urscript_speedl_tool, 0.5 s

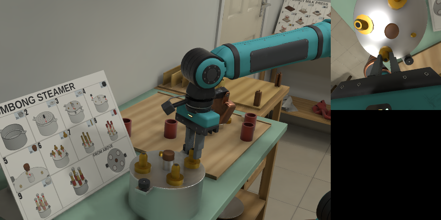R 112 548 1038, 0 100 0, -63 0 78, 20. Camera 1514, 3 39 92, 100 -7 0

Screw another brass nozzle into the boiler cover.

speedl(in_tool([-0.001, 0.000, 0.001, 0.00, 0.00, -2.02]), a=5)
rq_move(174)
